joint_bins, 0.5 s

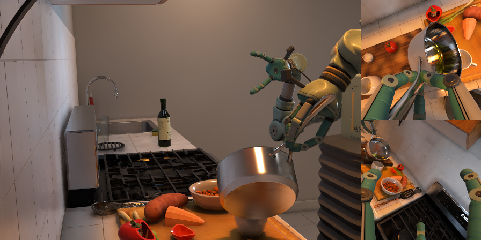R joints 21 56 68 140 -102 112 -114, 289 -345 1314, 81 58 -12, 59 -81 10, 142, tips 0 -82 147, 71 41 147, -71 41 147. L joints 98 62 -66 127 -142 117 -56, 492 296 1197, 61 -1 -80, 16 -98 13, 0, tips 0 5 144, 3 -6 143, -6 -7 144. Torso joints 411. Camera 896 1125 1386, -20 -97 -15, -98 20 -3

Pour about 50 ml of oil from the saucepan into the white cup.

128 128 128 128 128 128 128 255 128 128 128 128 128 128 128 128 128 128 128 128 128 128 128 128 56 128 128 128 128 128 128 128 128 128 128
